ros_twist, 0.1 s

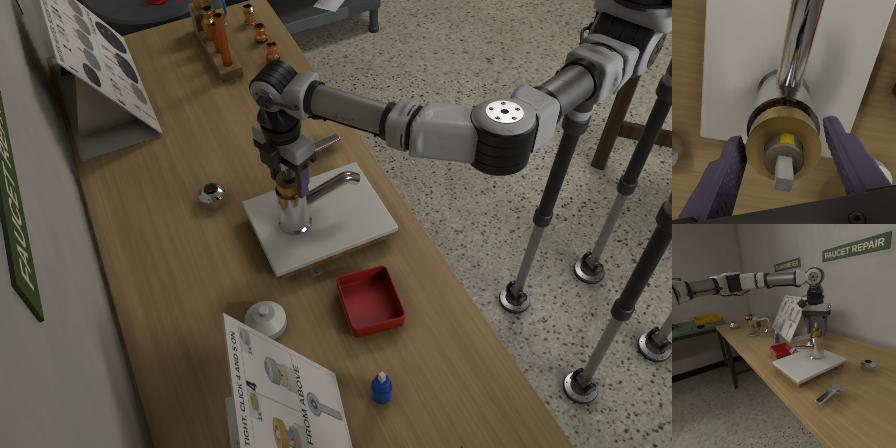R 822 -137 160, 0 1 -100, -40 92 1, 60. Base. Camera 1055 677 1068, -23 -59 -78, -91 41 -4

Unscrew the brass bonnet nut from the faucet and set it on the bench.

twist: {linear: {x: 0.000, y: 0.000, z: 0.000}, angular: {x: 0.00, y: 0.05, z: -2.09}}
gripper: {position: 0.060}
cmd_vel: {linear: {x: 0.000, y: 0.000}, angular: {z: 0.00}}
